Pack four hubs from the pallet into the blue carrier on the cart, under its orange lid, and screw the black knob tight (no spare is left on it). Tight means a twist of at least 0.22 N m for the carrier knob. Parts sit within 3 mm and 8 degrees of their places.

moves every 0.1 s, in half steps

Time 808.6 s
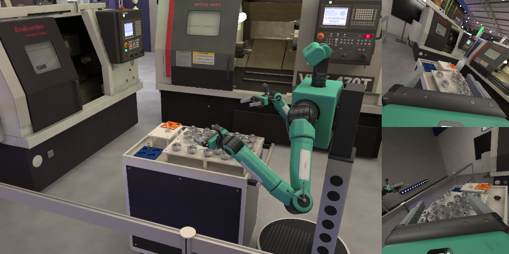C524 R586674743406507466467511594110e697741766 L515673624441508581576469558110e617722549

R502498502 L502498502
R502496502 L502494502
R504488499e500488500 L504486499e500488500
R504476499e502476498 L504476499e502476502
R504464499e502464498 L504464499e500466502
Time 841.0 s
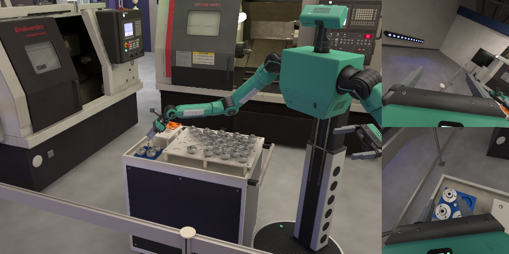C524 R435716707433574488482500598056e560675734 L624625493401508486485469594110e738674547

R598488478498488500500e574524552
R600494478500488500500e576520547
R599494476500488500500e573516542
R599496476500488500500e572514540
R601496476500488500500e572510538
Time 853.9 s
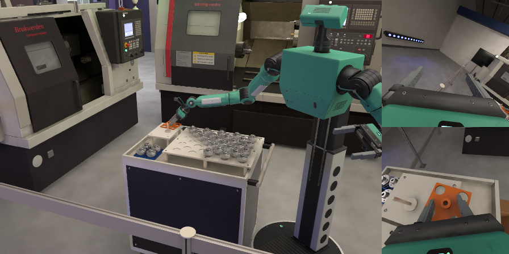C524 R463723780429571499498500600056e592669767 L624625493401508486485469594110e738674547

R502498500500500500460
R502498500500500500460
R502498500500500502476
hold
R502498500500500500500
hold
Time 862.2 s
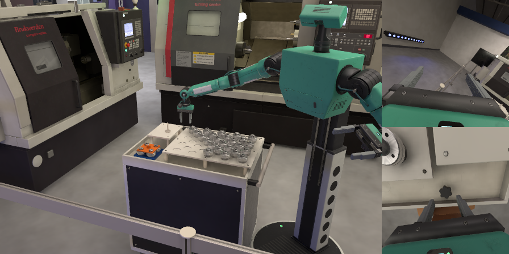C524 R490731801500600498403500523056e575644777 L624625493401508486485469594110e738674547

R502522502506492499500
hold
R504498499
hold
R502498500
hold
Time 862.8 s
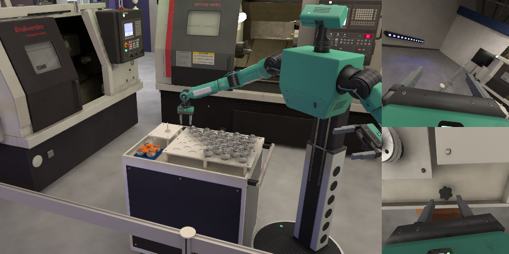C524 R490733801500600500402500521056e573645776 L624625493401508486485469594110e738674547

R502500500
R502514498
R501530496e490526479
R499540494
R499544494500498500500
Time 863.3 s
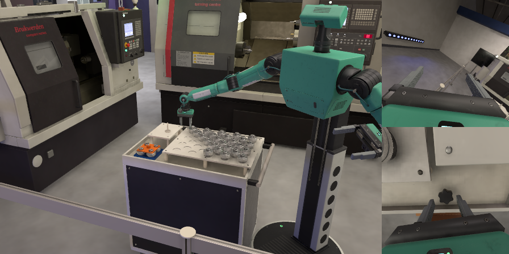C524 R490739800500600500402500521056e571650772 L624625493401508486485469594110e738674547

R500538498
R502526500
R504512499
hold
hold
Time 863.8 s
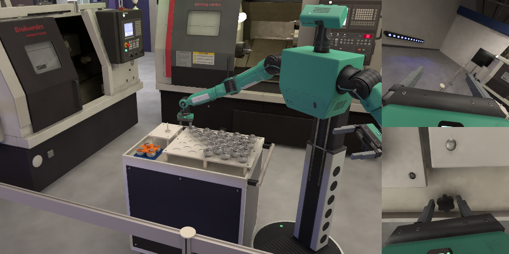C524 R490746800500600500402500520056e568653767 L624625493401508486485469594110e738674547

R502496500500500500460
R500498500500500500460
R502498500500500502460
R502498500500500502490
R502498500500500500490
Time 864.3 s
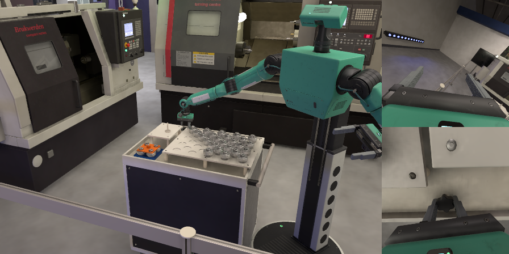C524 R489746800500600500402500520039e568653768 L624625493401508486485469594110e738674547

R502498500500500500490
hold
hold
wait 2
R502474500
R502448500
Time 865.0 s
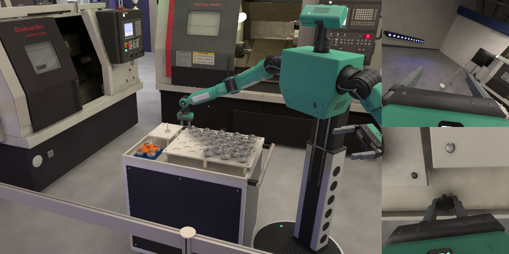C524 R489742800500600500402500520039e569652769 L624625493401508486485469594110e738674547

R502418502e530460543
R502398500e531450547
R499390494
R493394485
R478408467498490500500
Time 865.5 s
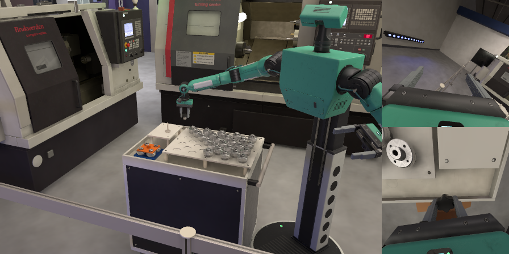C524 R488716798500600500402500519039e577638781 L624625493401508486485469594110e738674547

R464426446498476500500
R455444429500470500500e466480492
R447458418500468500500e454490480
R446464414500466500500
R446464414500466500500
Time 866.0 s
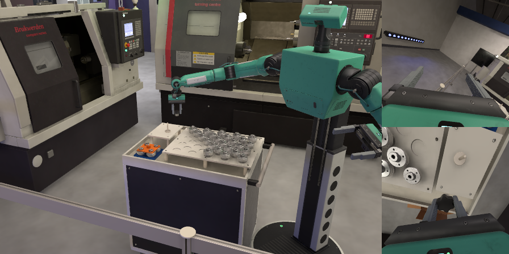C524 R474704777500600501401500489039e567632778 L624625493401508486485469594110e738674547

R446466414498466500500
R446466414498466500500
R446466412498466500500
R446466412500468502500e447528441
R446466412500468502500e445526433
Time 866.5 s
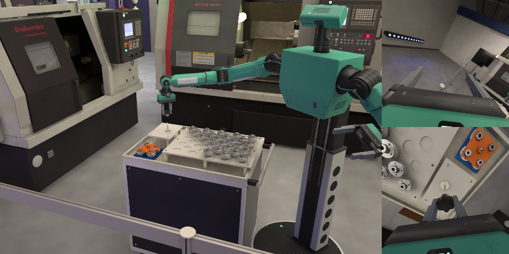C524 R459695753500600500409500459039e553636765 L624625493401508486485469594110e738674547

R446466412500466502500
R446464412500466500500
R448466414500466500500
R448466414500466502500
R448466414500468502500
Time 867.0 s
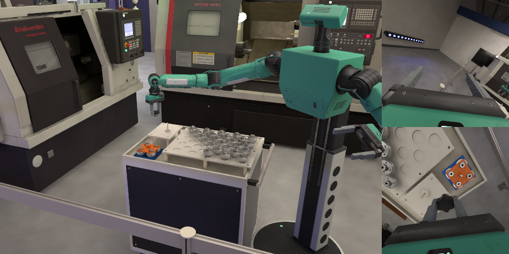C524 R445688732500600500425500434039e537637745 L624625493401508486485469594110e738674547

R451466419500468502500
R456470427500468502500
R468476445500476500500
R479484463500488500500
R491492483
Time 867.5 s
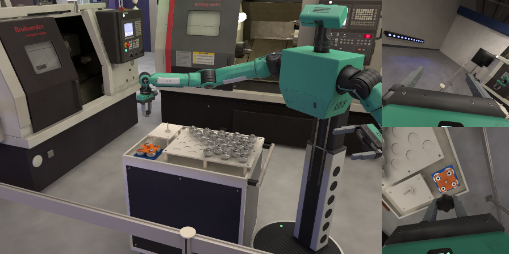C524 R433681714500600500443500418039e526630726 L624625493401508486485469594110e738674547

hold
hold
hold
R504496499
hold
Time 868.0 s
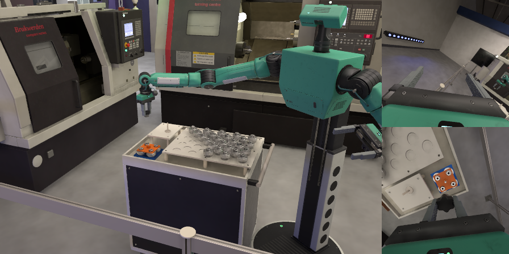C524 R433681714500600500442500418039e526630725 L624625493401508486485469594110e738674547

R504500499e498508490 L502502500
R504510501e498514490 L504510501e499512496
R504522499e497524492 L504522501e499524496
R502532502e497532494 L502536500e497536496
R502542500e497540492 L502546500e498544500
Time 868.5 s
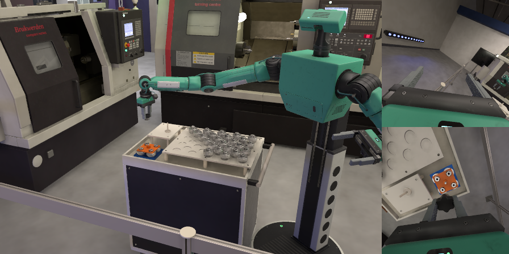C524 R433687714500600500442500418039e526635725 L624630493401508486485469594110e738679548

R502548500e499542492 L502550500e499546504
R504544499e499540494 L504546501e498542500
R504538501e499540496 L504540501e500540498
R504536501e497538496 L504538501e499538496
R504536499500498500500e497538494 L502538500e499538496
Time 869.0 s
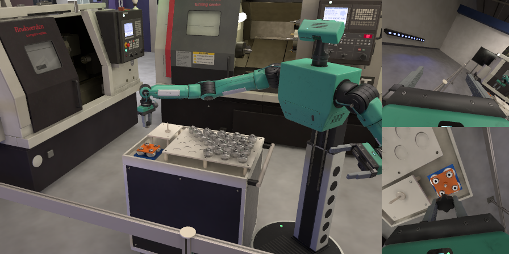C524 R433701714500600500443500418039e526647724 L624644493401508486485469594110e738691549

R502536502e497538494 L502538500e497538496
R502538500e497538494 L504538499e497540496
R504538499e497540494 L504540499e498542498
R504534501e499540496 L502538502e499538496
R504536501e499538496 L502540502e499538496
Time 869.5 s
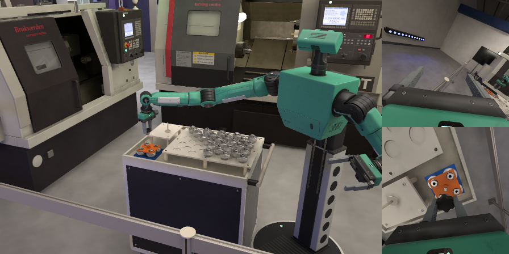C524 R433712714500600500443500418039e526658724 L624655493401508486485469594110e738702548

R502536502e497538494 L504538499e499540496
R502536500e497538494 L504536499e499540494
R504528499e497538496 L502530500e498536490
R504516499e498528498 L502520502e498526490
hold
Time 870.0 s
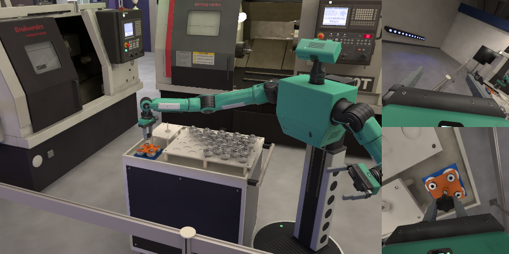C524 R433720714500600500443500418039e526669725 L624663493401508486485469594110e738712547

R502498502
hold
hold
hold
R504506497
R505512495
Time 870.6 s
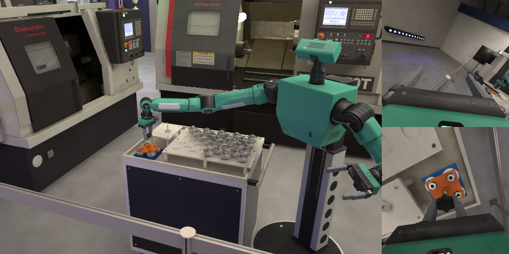C524 R433720714500600500443500418039e526669724 L624663493401508486485469594110e738712547

R506518497
R504520499
R504520499
R502518500
R502516502
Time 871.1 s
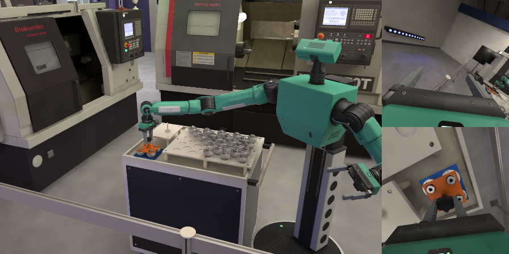C524 R434726713500600500443500418039e526671723 L624663493401508486485469594110e738712547

R504514499
R504508499 L502500500
hold
hold
hold
R504504499500546500500
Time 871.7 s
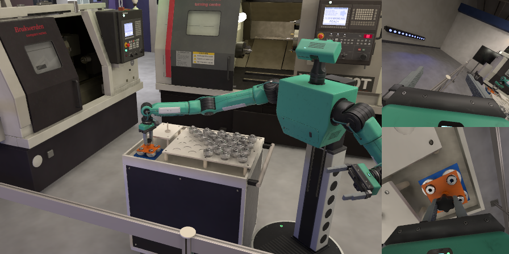C524 R434728713500600500443500418039e526671723 L624663493401508486485469594110e738712547

R504504499500590500500
R504504499500606500500
R504504497500608502500e500512490
R504504497500608502500
R504504497500608500500
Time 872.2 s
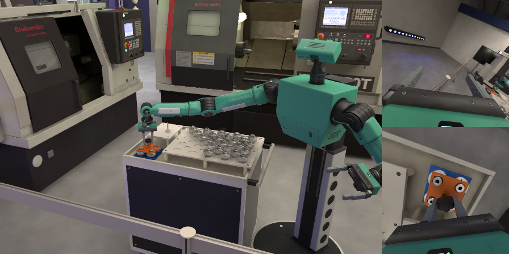C524 R434728713500600500401500487039e526672721 L624663493401508486485469594110e738712547

R504504499500608500500
R504504499500606502500
R504504497500606502500e502514489
R504504497500608502500
R504504497500608502500
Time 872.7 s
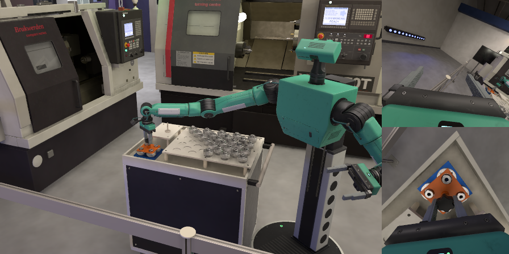C524 R433728714500600500445500583039e526673720 L624663493401508486485469594110e738712547

R504504497500608502500
R506504499500608502500e498504502
R506504499500608502500
R506504499500608500500
R506504497500608500500
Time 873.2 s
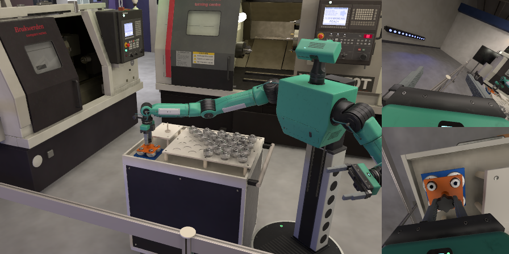C524 R433728714500600500542500591039e526674720 L624663493401508486485469594110e738712547

R506504497500608500500e500498502
R506504497500608500500
R506504497500608500500
R506504497500608500500
R504504497500608500500e502498498
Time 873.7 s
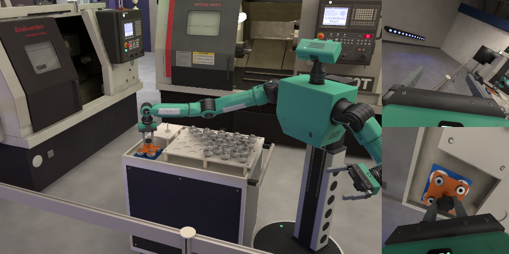C524 R434728714500600500597500522039e526674720 L624663493401508486485469594110e738712547

R504504497500606500500
R504504497500606500500
R504504497500608500500
R504504497500608500500
R504504497500600500500
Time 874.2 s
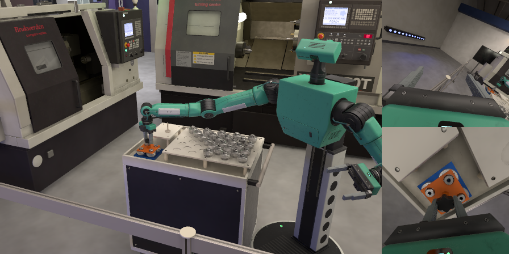C524 R434728714500600500571500429039e526674719 L624663493401508486485469594110e738712547

R504504497500562500500
R504504497500522500500
hold
R504504497500502500500
hold
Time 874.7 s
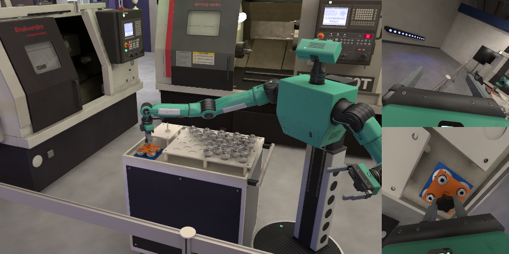C524 R434728714500600500539500408039e526674719 L624663493401508486485469594110e738712547

hold
R504504497500500500514
hold
hold
hold
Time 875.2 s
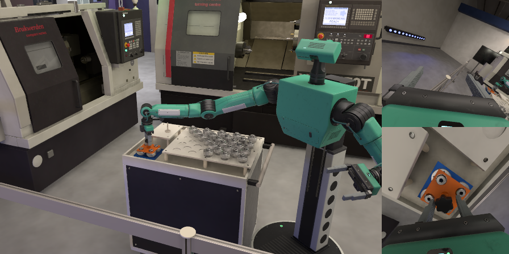C524 R434729713500600500539500408053e527675719 L624663493401508486485469594110e738712547

R504496501500492502500
R504498501500456500500
R502498502500416500500
R502496502500398500500e497496496
R502496502500394500500
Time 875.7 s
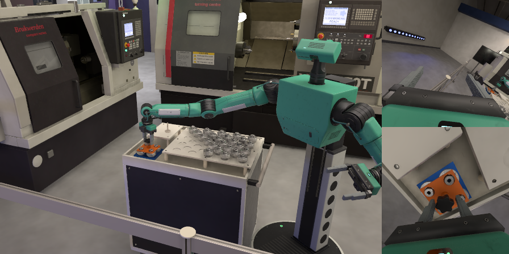C524 R434729713500600500581500441053e527674720 L624663493401508486485469594110e738712547

R502498500500394500500
R502496502500396500500
R502496500500394500500
R502496500500394500500
R502498502500394500500
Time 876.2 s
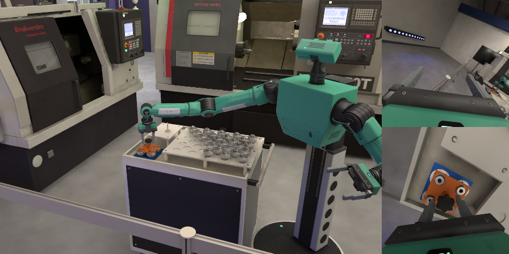C524 R434729713500600500593500537053e526672721 L624663493401508486485469594110e738712547

R502498502500396500500
R502496502500396500500
R504496499500394500500
R504496499498394500500e500500500
R502498500498394500500
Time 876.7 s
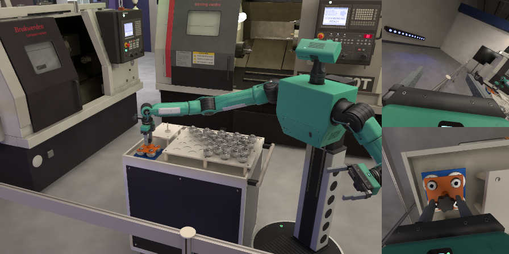C524 R434729713500600500519500598053e526671723 L624663493401508486485469594110e738712547

R502498500500394500500
R502496502500394500500
R502496502500396500500
R502496502500396500500
R504496501500394500500
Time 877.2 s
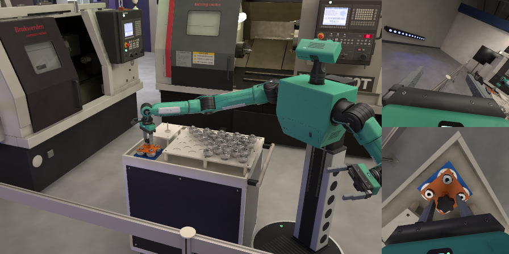C524 R434729713500600500427500569053e526669724 L624663493401508486485469594110e738712547

R504496501500394500500
R502498500500394500500
R502498500500394500500e499500492
R502496500500396500500
R504498499500396500500
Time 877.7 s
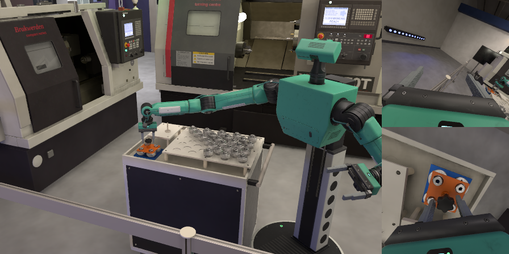C524 R434728713500600500403500475053e526669725 L624663493401508486485469594110e738712547

R502496502500394500500
R502496502500402500500
R502496502500440500500
R504498499500478500500
hold
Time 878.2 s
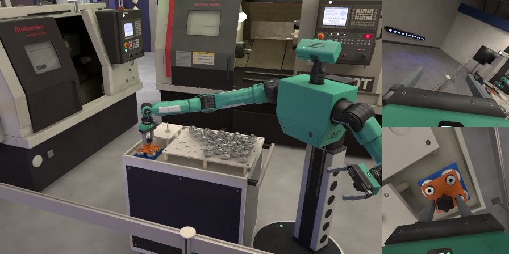C524 R434728713500600500440500420053e526668726 L624663493401508486485469594110e738712547

R502498502500500500460
R502496502500502500460
R502496500500502500460
R504496499500500500490
R504496499500508500490
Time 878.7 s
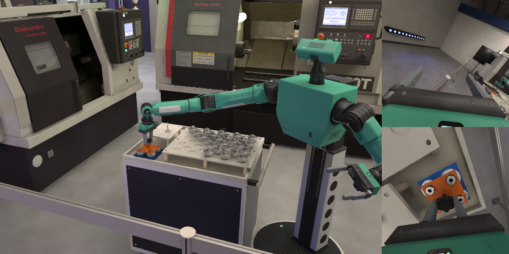C524 R434728713500600500440500420039e526668726 L624663493401508486485469594110e738712547

R504496499500546500490
R504498499500586500500
R504498499500602500500
R504498499500606500500
R504498499498606500500e496510489
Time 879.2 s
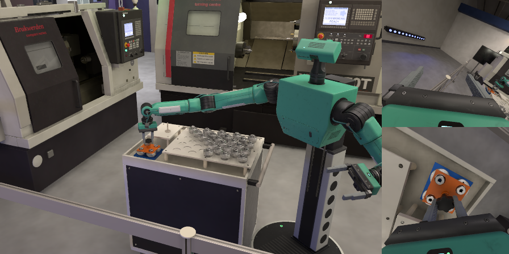C524 R434728713500600500402500482039e526668725 L624663493401508486485469594110e738712547

R504498499498606500500
R504498499500606500500
R504498499500606500500
R504498499498608502500
R504498499500608502500
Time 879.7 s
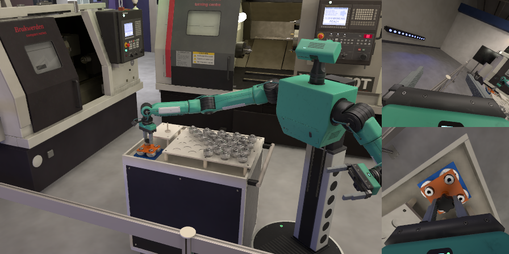C524 R434728713500600500425500566039e526670724 L624663493401508486485469594110e738712547

R504498499500606500500
R504498497500606502500
R504498497500606502500e500512488
R504498499500606502500
R504498499500606502500
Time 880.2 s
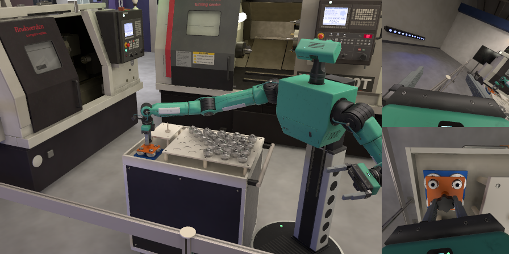C524 R434728713500600500527500596039e526672723 L624663493401508486485469594110e738712547

R504498499500608502500
R504498497500608502500
R504498497500606500500
R504498497500606500500
R504498497500606502500
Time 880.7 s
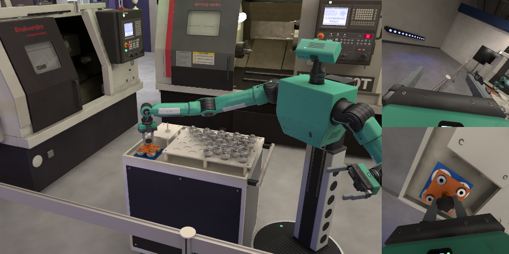C524 R434729714500600500596500527039e526672721 L624663493401508486485469594110e738712547

R504498497500606502500e500512488
R504498497500606500500
R504498497500606500500
R504498497500608502500
R504500497500608500500
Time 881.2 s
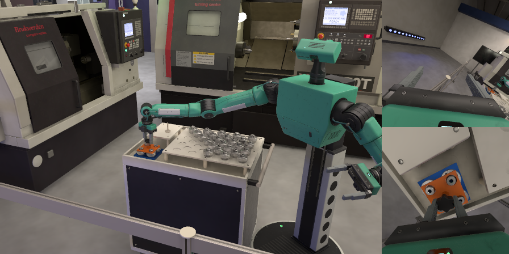C524 R434729714500600500574500432039e527674720 L624663493401508486485469594110e738712547

R504500497500598500500
R504500497500560500500
R504498497500522500500
hold
hold
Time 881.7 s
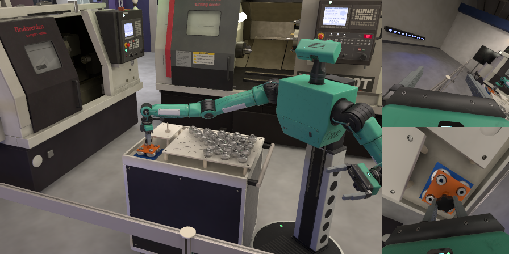C524 R434729714500600500534500406039e526674719 L624663493401508486485469594110e738712547

R506498497500498500514
hold
R504498499
hold
R502498502500492502500
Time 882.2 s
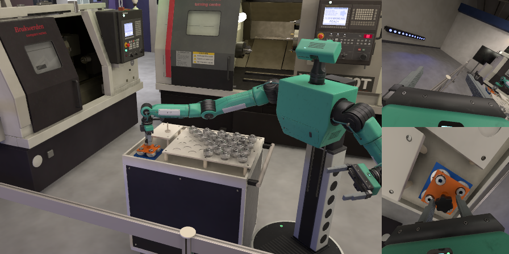C524 R434729713500600500535500406053e527675719 L624663493401508486485469594110e738712547

R502498502500456500500
R502498502500416500500
R502496502500398500500e498496498
R502496502500394500500
R502496500500394500500
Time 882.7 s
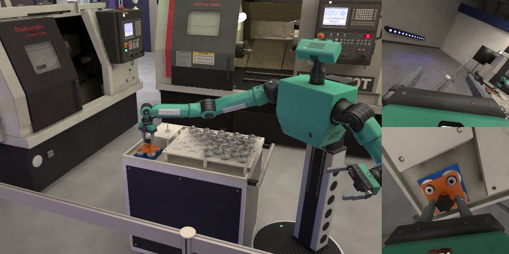C524 R434729713500600500589500454053e527674720 L624663493401508486485469594110e738713547

R502496502500396500500
R502498500500396500500
R502498500500394500500
R502498502500394500500
R504496501500394500500
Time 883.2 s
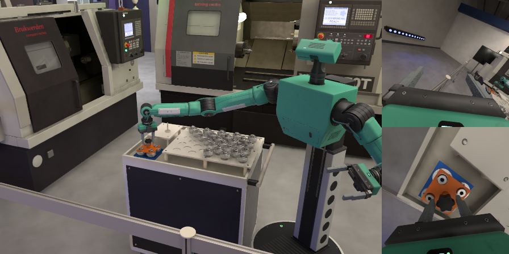C524 R434729713500600500587500550053e526672722 L624663493401508486485469594110e738713547

R504496501500394500500
R502498500500396500500e499496496
R502498500498396500500
R502498500498394500500
R502496502500394500500
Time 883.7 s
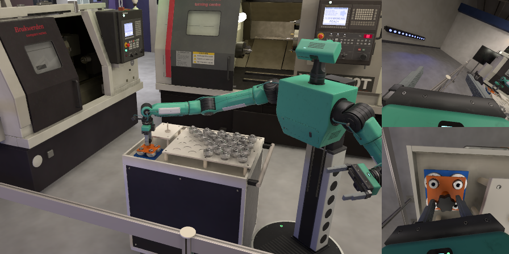C524 R434729713500600500504500600053e526671723 L624663493401508486485469594110e738712547

R502496502500394500500
R502496502500394500500
R502498502500396500500
R504498499500394500500e499500496
R504498499500394500500
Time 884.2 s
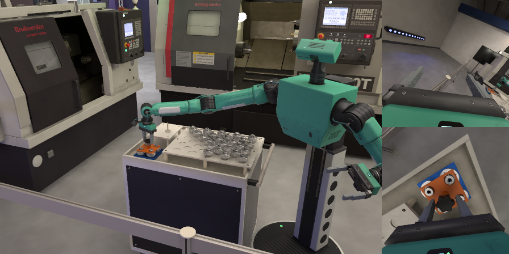C524 R434729713500600500418500557053e526670724 L624663493401508486485469594110e738712547

R502498500500394500500
R502496502500396500500
R504496499500396500500
R502496500500394500500
R502498502500394500500
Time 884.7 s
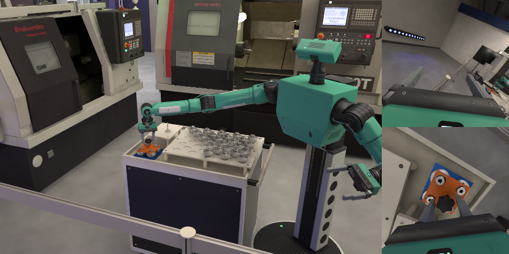C524 R434729713500600500408500461053e526668725 L624663493401508486485469594110e738712547

R502498502500402500500
R502496502500440500500
R502496502500480500500
R504498499500496500500
R504498499500500500460
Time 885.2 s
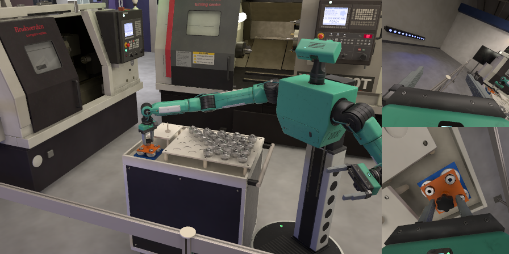C524 R434729713500600500436500423053e526667726 L624663493401508486485469594110e738712547

R504498499500500500460
R502498502500500500460
R502498500500500500490
R502498500500508500490
R502498500500546500490e498506488
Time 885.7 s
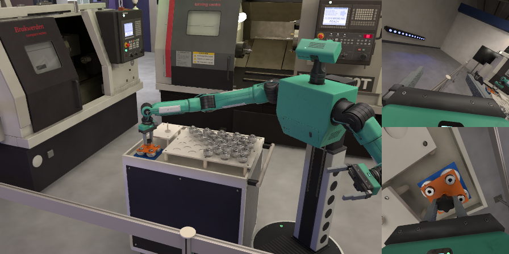C524 R434729713500600500434500424039e526667726 L624663493401508486485469594110e738712547

R502498500500584500500
R502498500500602500500
R502498500500606500500
R504498499500606500500
R504498499498606502500
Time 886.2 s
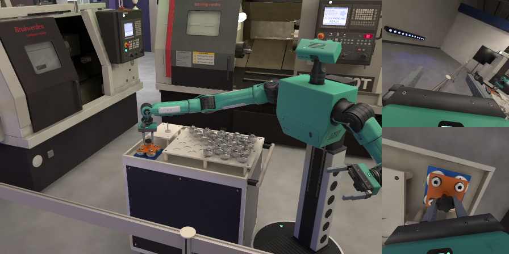C524 R434729713500600500400500506039e526669725 L624663493401508486485469594110e738712547

R504498499498606502500
R504498499500606500500e502506487
R504498499500606500500
R504498499500606502500
R504498499500604502500
